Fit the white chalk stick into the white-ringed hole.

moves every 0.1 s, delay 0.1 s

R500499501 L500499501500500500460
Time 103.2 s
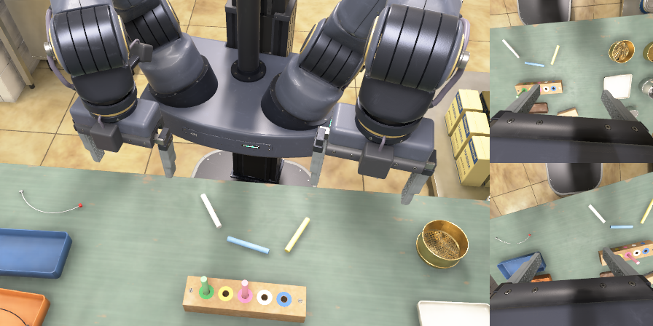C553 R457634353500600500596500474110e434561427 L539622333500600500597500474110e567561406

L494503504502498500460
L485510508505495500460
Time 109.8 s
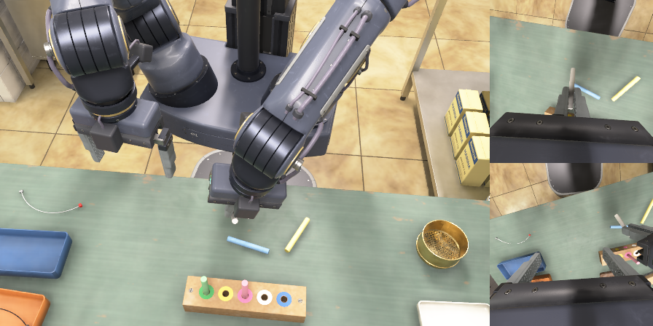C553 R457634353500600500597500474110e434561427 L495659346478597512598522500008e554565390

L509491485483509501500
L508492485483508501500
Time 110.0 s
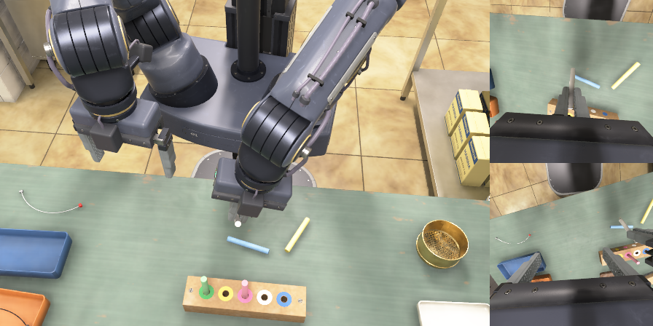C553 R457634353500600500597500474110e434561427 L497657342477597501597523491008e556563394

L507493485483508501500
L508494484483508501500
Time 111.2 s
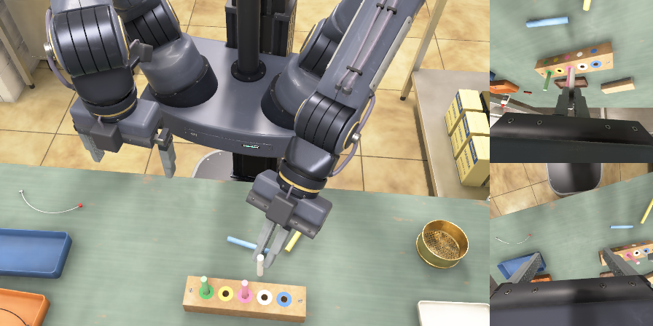C553 R457634353500600500597500474110e434561426 L507654320462576448583504445008e566562402

L504512488495502501500
L503508493
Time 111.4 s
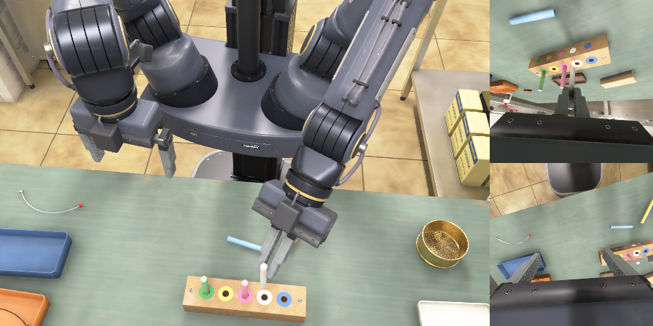C553 R457634353500600500597500474110e434561426 L508656317459572444581500442008e566563399

hold
hold
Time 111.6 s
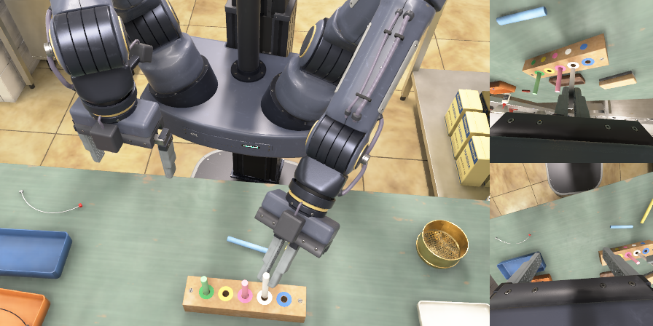C553 R457634353500600500597500474110e434561426 L508659315459571443581500441008e566564396

hold
hold
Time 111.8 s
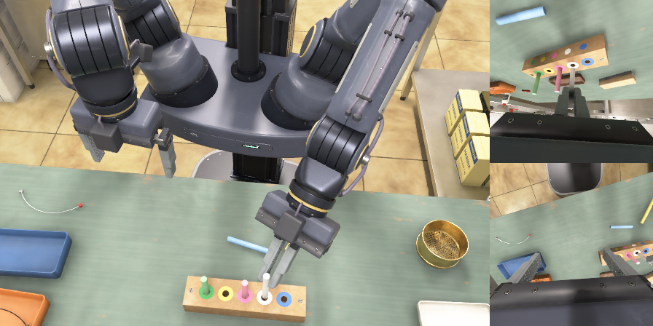C553 R457634353500600500597500474110e434561427 L509658315459571443581500441008e566564396

hold
L500501501
L500502501
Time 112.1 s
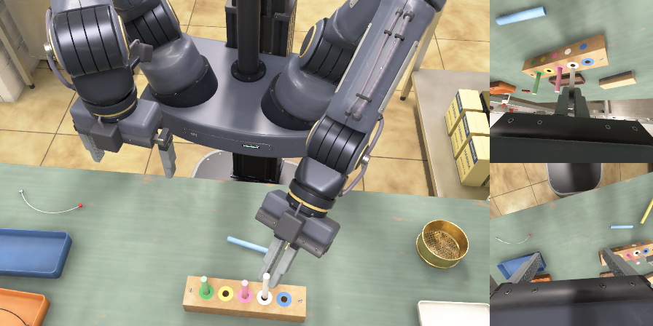C553 R457634353500600500597500474110e434561427 L509659315459571443581500441008e566564396

L499503501
L499503501
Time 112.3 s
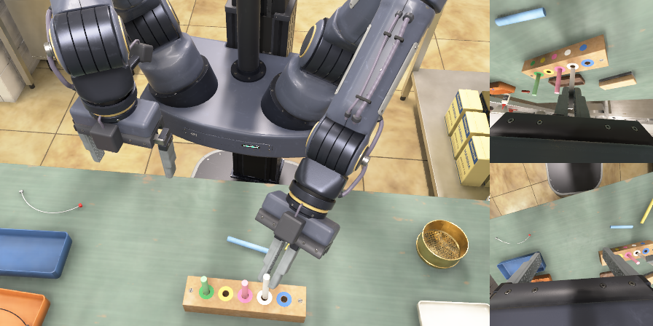C553 R457634353500600500597500474110e434561427 L509659315459571443581500441008e566564396

L500503502
L500502502
